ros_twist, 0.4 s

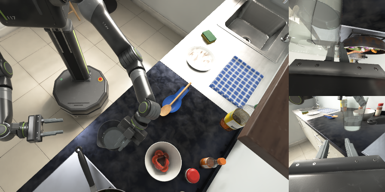R 587 134 995, -13 98 -17, 99 13 0, 43. L 694 398 1050, 53 -56 -64, 69 72 -7, 11. Camera 796 419 1779, -41 12 -91, 6 99 10

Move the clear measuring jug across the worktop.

right_twist: {linear: {x: 0.000, y: 0.000, z: 0.000}, angular: {x: 0.00, y: 0.00, z: 0.00}}
right_gripper: {position: 0.043}
left_twist: {linear: {x: -0.032, y: 0.003, z: 0.017}, angular: {x: 0.01, y: 0.00, z: 0.71}}
left_gripper: {position: 0.000}
